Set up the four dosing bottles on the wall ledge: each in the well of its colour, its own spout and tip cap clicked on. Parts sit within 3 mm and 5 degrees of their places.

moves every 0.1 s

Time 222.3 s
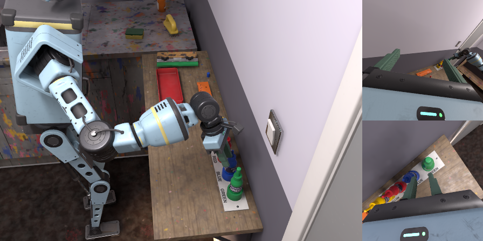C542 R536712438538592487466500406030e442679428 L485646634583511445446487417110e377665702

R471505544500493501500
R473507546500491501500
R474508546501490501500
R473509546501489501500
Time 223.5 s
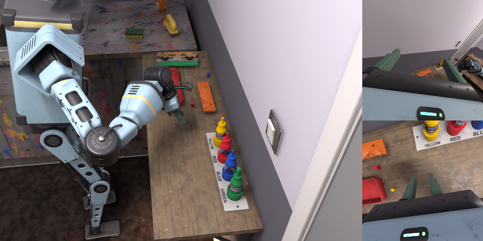C542 R500723500538593505514499401032e442688431 L485646634583511445446487417110e377665702

R474509546501489501500
R474509546501489500500
R475511545500489500500
R477514543500492501500
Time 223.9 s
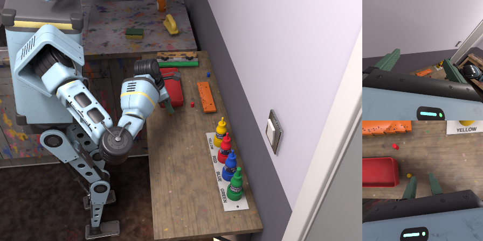C542 R489728520536593511530500405032e449698442 L485646634583511445446487417110e377665702

R482517539500495501500
R490518527
R498515514
R501509504
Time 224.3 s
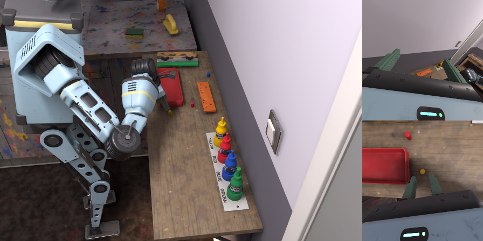C542 R485735531535593512532500405032e453706452 L485646634583511445446487417110e377665702

hold
hold
hold
R502504501
R504509501
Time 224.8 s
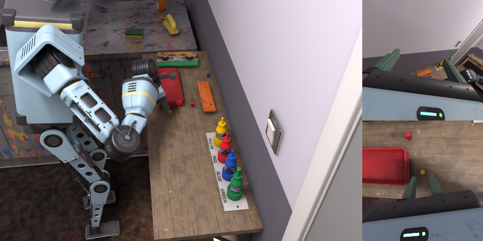C542 R486735531535593512532500405032e452706452 L485646634583511445446487417110e377665702

R506516501
R508520502
R507517502
R504512502
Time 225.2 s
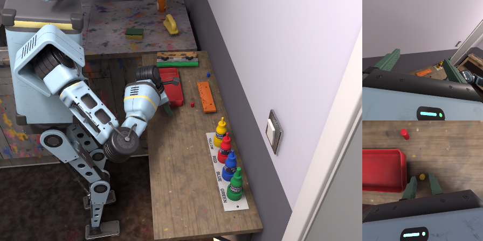C542 R489743531535593512532500405032e451709452 L485646634583511445446487417110e377665702

R502506501
hold
hold
R500500500500500499468
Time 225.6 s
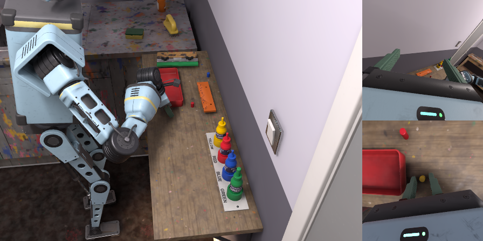C542 R489744531535593512532500405031e450709452 L485646634583511445446487417110e377665702

hold
R500500500500500500500
hold
R501498500
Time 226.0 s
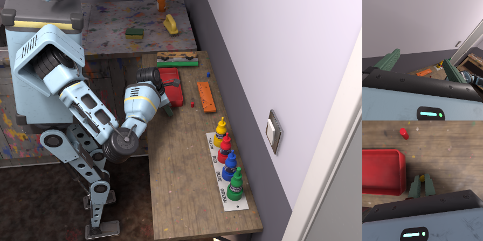C542 R489744531535593512532500405012e450709452 L485646634583511445446487417110e377665702

R501493499
R502485498
R508475492500502500500
R517468484500504500500
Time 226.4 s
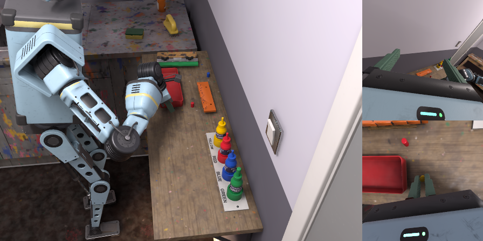C542 R492736529536593511531500405012e452707452 L485646634583511445446487417110e377665702

R525468477500508500500
R529472472500511501500
R532475469500513500500
R534477468500513500500
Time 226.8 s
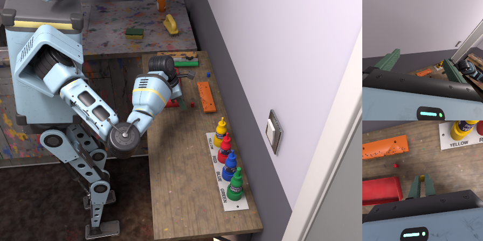C542 R505724516537593506514500401012e454699448 L485646634583511445446487417110e377665702

R534480468500513500500
R534480467499514500500
R534480467499514499500
R533480468500513499500
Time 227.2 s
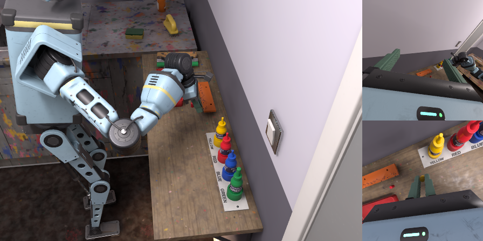C542 R519715502537593498494500400012e456693446 L485646634583511445446487417110e377665702

R532481469500511500500
R530482471499508500500
R522486479499505500500
R514491487500502499500
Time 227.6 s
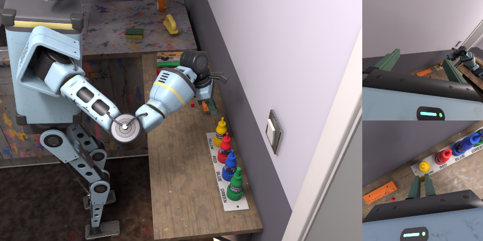C542 R530708492536593494484500401012e459688446 L485646634583511445446487417110e377665702

R507496494
hold
hold
hold
hold
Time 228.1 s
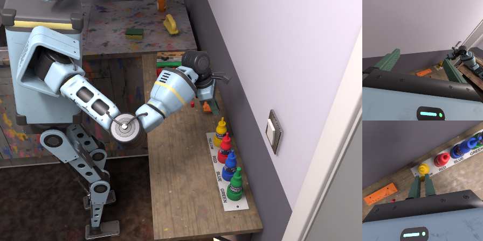C542 R532707490537593494483500401012e459687446 L485646634583511445446487417110e377665702

R505500499
R509500498
R512501498
R511503499
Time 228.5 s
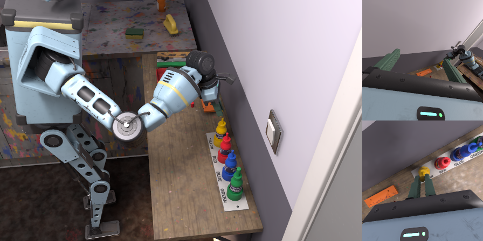C542 R535708489537593494483500401012e460687447 L485646634583511445446487417110e377665702

R508504499
R504505499
R501505500
R500506500
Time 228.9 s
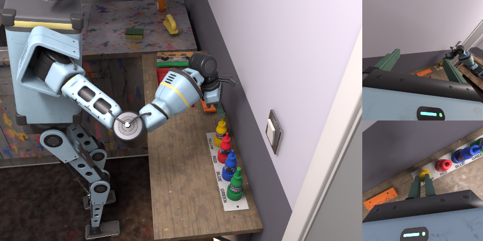C542 R537710489537593494483500401012e461688448 L485646634583511445446487417110e377665702

R500506500
R500506500
R500504500
hold
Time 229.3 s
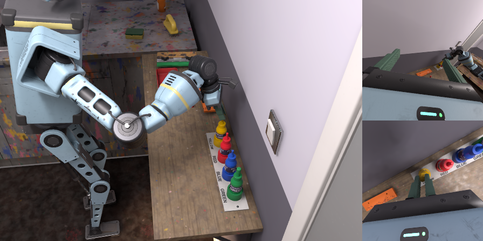C542 R537712489537593494483500401012e460688448 L485646634583511445446487417110e377665702

hold
R500505500
R500511500500500501500
R499513500
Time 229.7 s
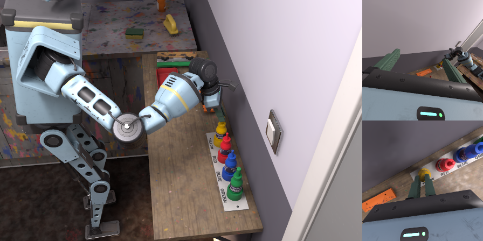C542 R537714489537593494483500401012e460689448 L485646634583511445446487417110e377665702

R499512500500500502500
R499517500
R499520500500500504500
R499520500
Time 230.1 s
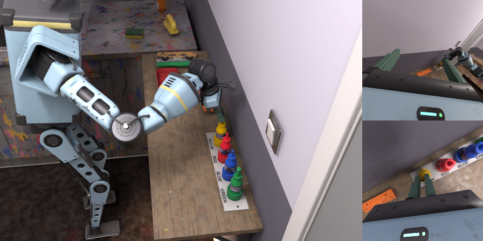C542 R537715489537593494483501401013e459689448 L485646634583511445446486417110e377665702

R499519500
R499511500500499503500
R499503500500499501500
R500498500
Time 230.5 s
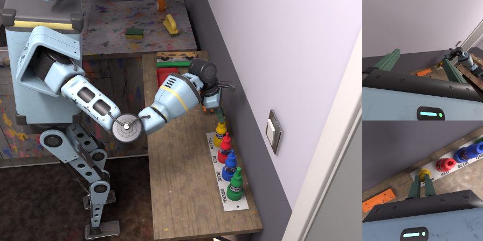C542 R537715489537593494484500401012e460690448 L485647634583511445446486417110e377665702

R500495500
R500494500500500500500
hold
hold
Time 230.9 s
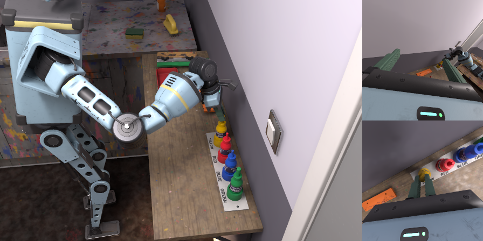C542 R537713489537593494484500401012e460689448 L485646634583511445446487417110e377665702

hold
R500503500
R500506500
R500505500
R500503500500500500515
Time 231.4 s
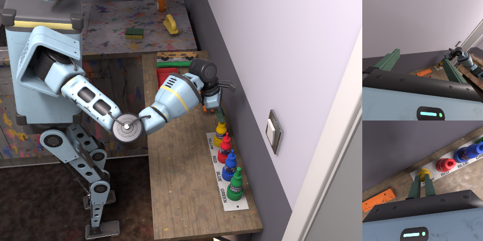C542 R537715489537593494484500401012e460689448 L485646634583511445446487417110e377665702

hold
hold
hold
R498500500
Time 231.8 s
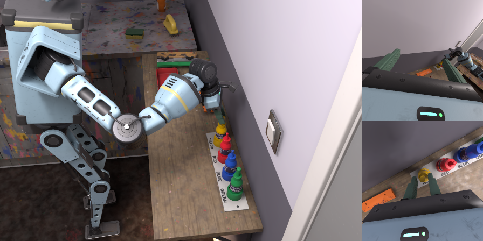C542 R537715489537593494484500401027e460689448 L485646634583511445446487417110e377665702

R493496503
R487493509
R480497523500497500500
R473504536500493500504
